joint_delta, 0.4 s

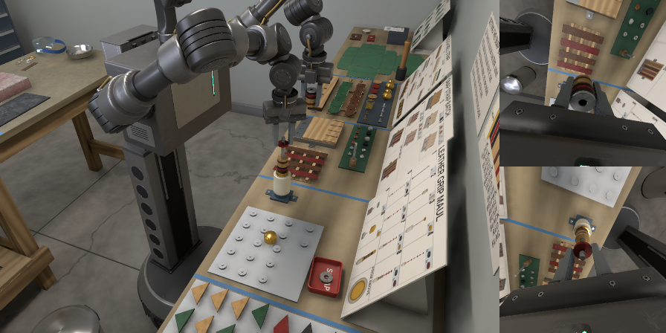R joints 126 0 -106 104 -65 31 65, 432 7 204, 0 0 -100, -74 -67 0, 32. L joints 142 24 -121 121 -59 36 106, 431 182 253, 0 0 -100, 98 22 0, 33. Torso joints 700. Base. Camera 852 -794 787, -45 67 -60, 84 54 -3

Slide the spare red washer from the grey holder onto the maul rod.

R459495485516510450513491 L500500500500500500500467 B500500500
